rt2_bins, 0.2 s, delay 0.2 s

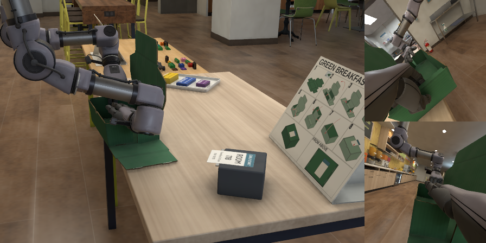R 304 -101 838, -36 49 -80, 15 87 47, 29, tips 55 104 74, 30 143 97, 5 153 102, -20 145 97, -44 123 85. L 325 133 858, 0 -10 -99, -2 99 -10, 3, tips 16 -39 122, 21 -58 124, 5 -56 123, -12 -43 57, -28 -40 52. Base. Camera 157 -1343 1345, 26 90 -35, 96 -28 1

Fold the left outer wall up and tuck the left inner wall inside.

0 139 99 135 116 110 123 175 128 128 128 128 128 128 128 128 128 128 128 128 128 128 128 128 128 128 128 128 128 255 128 128 128 128 128 128 128 128 128 128 128 128 128 128 128 128 128 128
